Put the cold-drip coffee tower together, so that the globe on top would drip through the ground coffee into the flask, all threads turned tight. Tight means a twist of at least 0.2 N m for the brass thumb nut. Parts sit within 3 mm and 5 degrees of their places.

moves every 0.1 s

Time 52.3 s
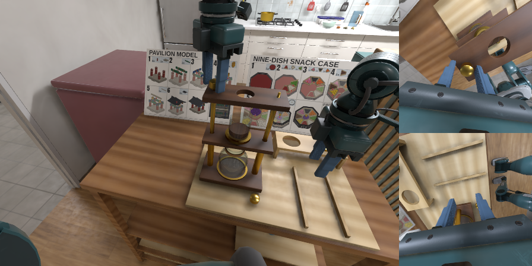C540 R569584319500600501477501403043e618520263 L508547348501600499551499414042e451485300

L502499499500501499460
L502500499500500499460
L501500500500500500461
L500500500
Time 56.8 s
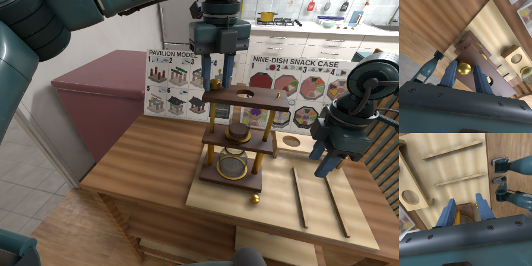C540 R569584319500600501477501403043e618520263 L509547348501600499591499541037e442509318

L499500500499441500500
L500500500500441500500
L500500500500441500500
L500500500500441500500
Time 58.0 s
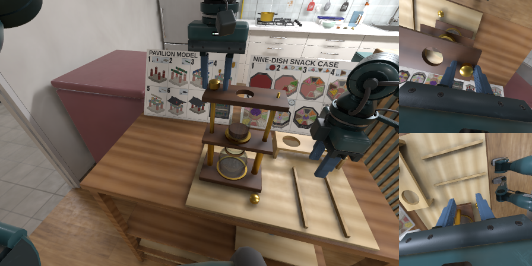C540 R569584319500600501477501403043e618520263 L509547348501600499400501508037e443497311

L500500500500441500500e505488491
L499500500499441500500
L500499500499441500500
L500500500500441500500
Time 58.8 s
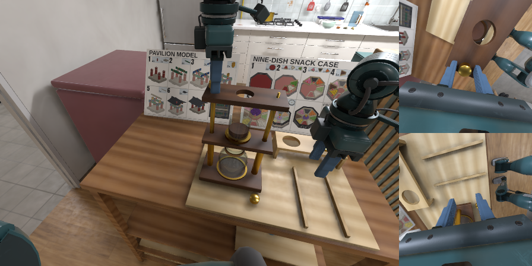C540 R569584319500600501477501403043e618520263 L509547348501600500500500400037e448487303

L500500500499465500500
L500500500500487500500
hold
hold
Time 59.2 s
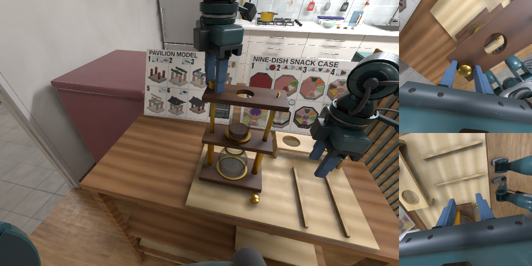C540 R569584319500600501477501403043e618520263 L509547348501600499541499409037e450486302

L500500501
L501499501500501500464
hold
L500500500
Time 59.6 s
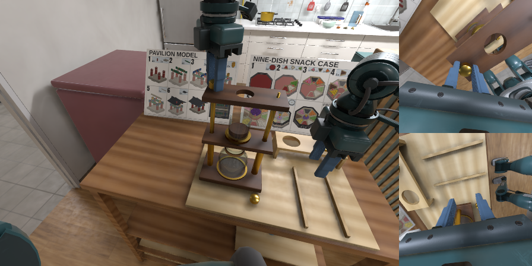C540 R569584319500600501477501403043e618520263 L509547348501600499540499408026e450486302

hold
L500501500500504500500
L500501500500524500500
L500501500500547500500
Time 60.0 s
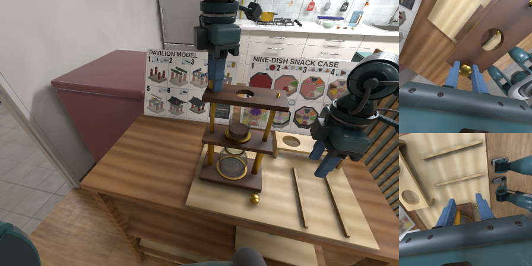C540 R569584319500600501477501403043e618520263 L509547349501600499526499404025e449487303

L500501500500558500500
L500501500500560500500e493510509
L501501500501561500500
L501501501501561500500
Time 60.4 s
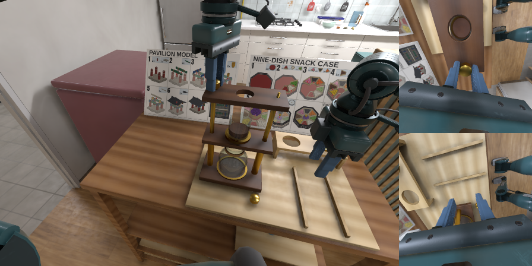C540 R569584319500600501477501403043e618520263 L509547348501600499434500425025e446491307

L501501501500560500500
L502500501500560500500
L502500501501560499500e496509507
L502500500500561499500
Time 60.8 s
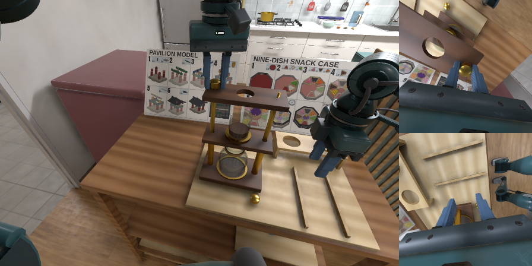C540 R569584319500600501477501403043e619520263 L509547349500600499400500493025e444496311

L503500499500561500500
L503500499500560500500
L503501499500560499500
L503501499500561499500e498508505
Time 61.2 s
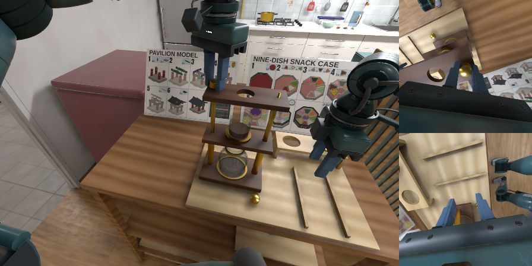C540 R569584319500600501477501403043e619520263 L508547349500600500441501581025e443501314

L503501499500561499500
L504501499500560500500
L503501499500560500500
L503501498500561499500
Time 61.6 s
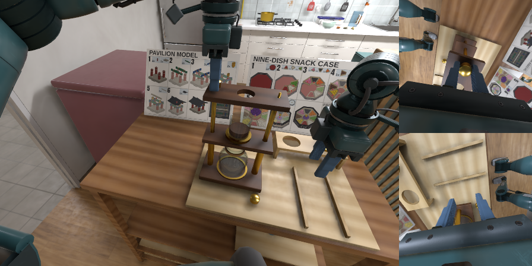C540 R569584319500600501477501403043e619520263 L508547349500600499515501599025e442505316

L503501498500561499500
L504501498500561500500e501506503
L504500498500561500500
L504500498501561500500
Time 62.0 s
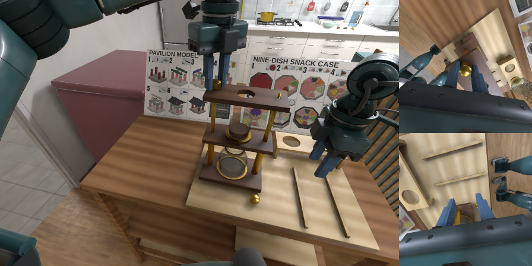C540 R569584319500600501477501403043e619520263 L508547349500600499592500540025e442509318

L503501498500560499500
L503501498500560499500
L503500498500561500500
L504500498500557500500e501504501
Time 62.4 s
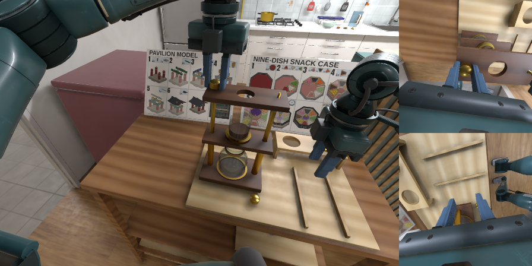C540 R569584319500600501477501403043e619520263 L508547349500600499589499454025e442513319

L503500498500536500500
L503500498500513500511
hold
hold
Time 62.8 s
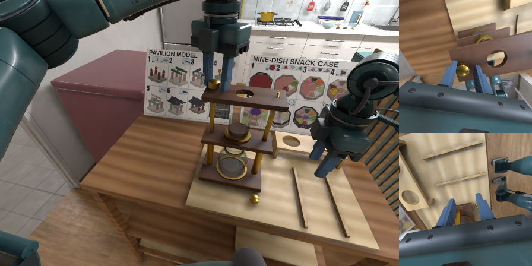C540 R569584319500600501477501403043e618520263 L509547349500600499577499436036e443513320

hold
L500500500500496499500
L500500500500476499500
L500500500500453500500
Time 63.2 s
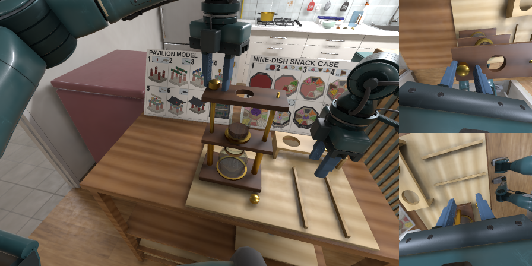C540 R569584319500600501477501403043e618520263 L509547349501600499585499448036e442512319

L500500500500442500500
L500500500500441499500
L500500499499440499500e498491496
L500500500499440500500
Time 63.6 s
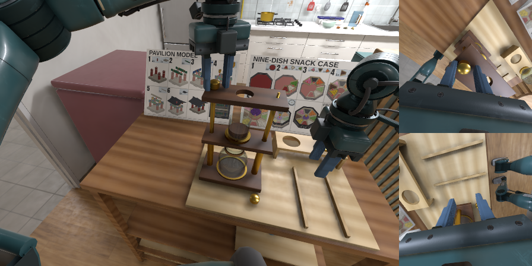C540 R569584319500600501477501403043e618520263 L509547348501600499595499532036e442510318

L500500500500440500500
L499501500500440500500
L499500500500440499500
L500500500500440499500e500490495
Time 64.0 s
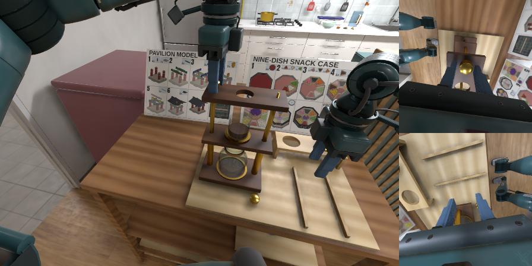C540 R569584319500600501477501403043e618520263 L509548348501600500534500594036e442507317

L500500500500441500500
L500500500500441500500
L499500501500440499500
L499500501500440499500e501489493
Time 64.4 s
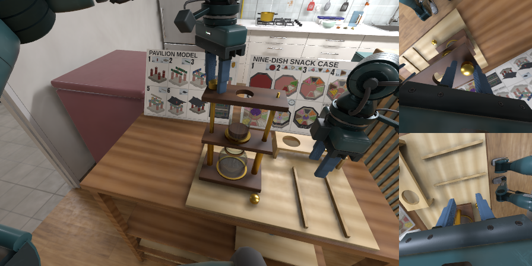C540 R569584319500600501477501403043e618520263 L509548349501600500449501586036e442503315

L500500500499440500500
L500500500499440500500
L500500500500440500500
L500500500500441500500e503487492
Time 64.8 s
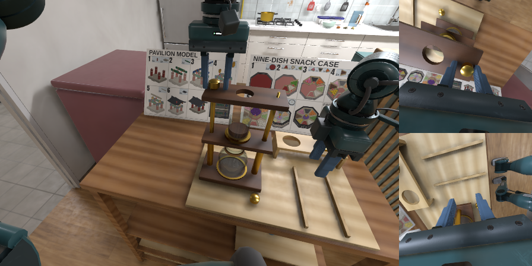C540 R569584319500600501477501403043e618520263 L509547349501600499400501503036e443498312

L500500499500441500500
L499500500500440500500
L499500500500440500500
L500500501500440500500
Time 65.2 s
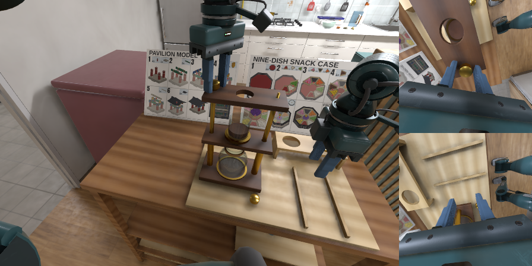C540 R569584319500600501477501403043e618520263 L509548348501600500434500424036e445493308

L500500500500440500500e507488489
L499500500500440500500
L499499500500441500500
L500500500500445500500
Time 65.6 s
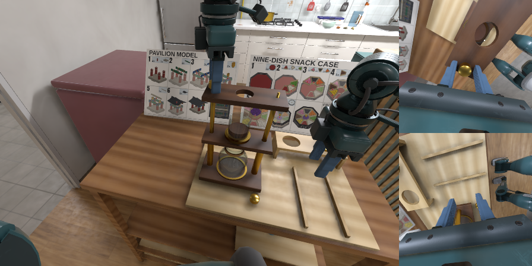C540 R569584319500600501477501403043e618520263 L509547349501600500506500400036e448488304

L500500500500465500500
L500500500500487500500
hold
hold
L500500501
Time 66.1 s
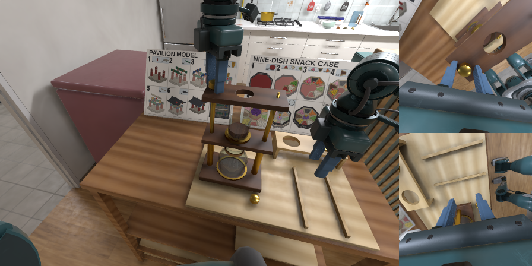C540 R569584319500600501477501403043e618520263 L509547349501600500537499407036e450487302

L499500501499500499464
hold
L500500500
hold
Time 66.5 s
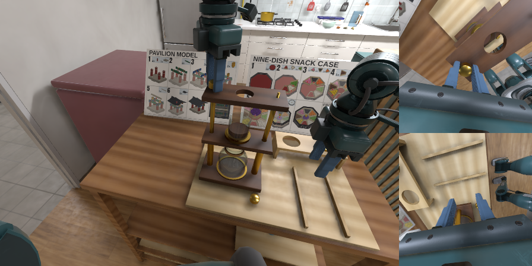C540 R569584319500600501477501403043e618520263 L509547349501600499537498407025e449487303

L500500500500504500500
L500500500501525500500
L501500500501548500500
L501500500501558500500
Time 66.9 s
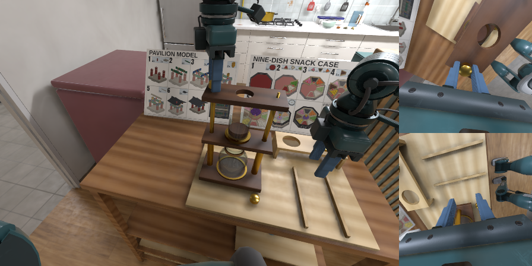C540 R569584319500600501477501403043e618520263 L509547349501600499502499400025e447489305

L501500500501560500500e494509508
L501500501501560499500
L501500501501560499500
L502500501501560499500
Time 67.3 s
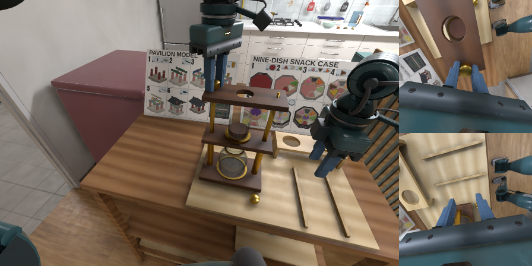C540 R569584319500600501477501403043e618520263 L509547349501600499423499436025e445494309

L502500501501561499500
L502500500501561499500e496509507
L502500500500560499500
L503499500500560499500
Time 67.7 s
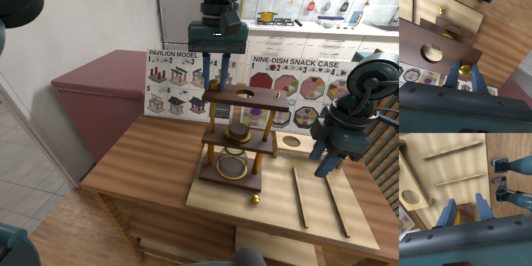C540 R569584319500600501477501403043e619520263 L508548349500600499402500520025e443498312

L503499500500560499500
L503500500500561499500e497509505
L503500499500561498500
L503500499500560498500
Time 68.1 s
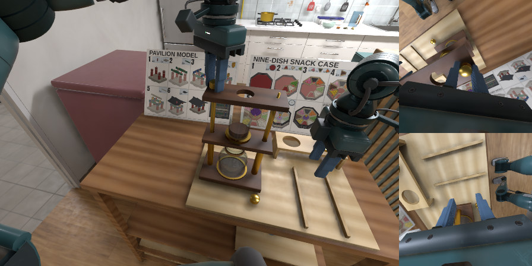C540 R569584319500600501477501403043e619520263 L508548349500600499454501589025e442503315

L503500499500560499500
L503500499500561499500
L503500499500561499500e500507503
L503500499500560499500
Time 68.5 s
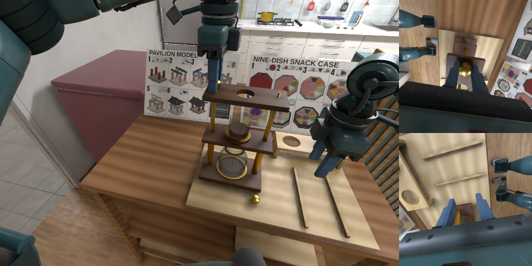C540 R569584319500600501477501403043e619520263 L508548349501600499531501595025e442507317

L503500498501560499500
L503500498501561499500
L503499498501561499500
L504499498500560499500e501505503
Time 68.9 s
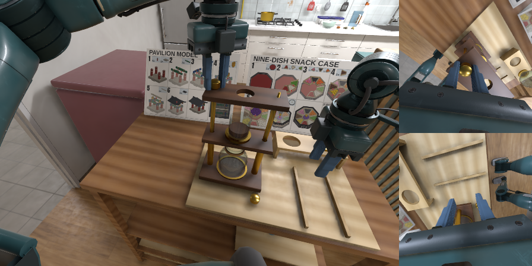C540 R569584319500600501477501403043e619520263 L508548349501600499597500525025e442510319

L504499498501560499500
L503499498501561499500
L502500498500557499500
L503500499500536500500
